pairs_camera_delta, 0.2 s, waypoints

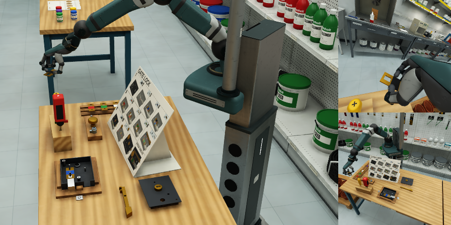R -495 -162 1976, -18 97 17, -91 -23 34, 14, tips 17 25 108, 18 65 108, 7 44 66. Base. Camera 1080, 3 -87 -48

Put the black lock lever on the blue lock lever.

position x=+6 y=-8 z=-64 rotation rx=+0.2 ry=-3.3 rz=-1.8 grip=-14 thumb thumb_x=+0 thumb_y=+2 thumb_z=-1 index index_x=+0 index_y=-4 index_z=-2 middle middle_x=+0 middle_y=+0 middle_z=-2 | base forward=+0 left=+0 turn_left=+0.1
